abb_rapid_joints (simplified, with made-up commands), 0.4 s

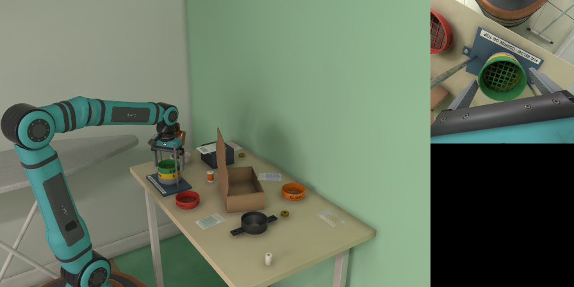R joints -13 -13 121 0 73 -18, 492 102 80, -1 0 -100, -52 85 0, 110. Camera -273 -1287 870, 54 74 -41, 80 -60 -3
MoveAbsJ [-13.3,-13.3,121.0,0.0,72.8,-18.2], v10, fine, tool0;
g_MoveTo 109.8;

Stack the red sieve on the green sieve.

MoveAbsJ [-10.1,-13.8,114.9,0.0,79.5,-23.3], v150, fine, tool0;
